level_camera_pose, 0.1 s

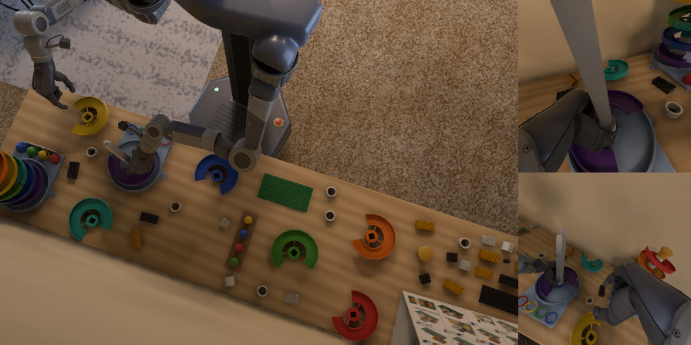R -602 1221 508, 23 96 -15, -27 -9 -96, 28, tips 15 17 124, 15 76 126, 6 44 74, -10 40 66, -21 39 60. L -464 1465 355, -44 89 14, 26 -2 97, 20, tips 15 -22 124, 15 -70 125, 7 -45 63, -10 -43 56, -22 -41 51. Base. Camera 2250, 0 98 21, 100 0 0
R349805377523596485473491404028t500500500i500500500m500500500r500500500l500500500 L384866339456589514526498597020t500500500i500500500m500500500r500500500l500500500 B500500500

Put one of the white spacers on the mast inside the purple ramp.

R350805377523596485473492404028t500501500 L384866339456589514526498597019t499501500i500499500m500501501l501500500
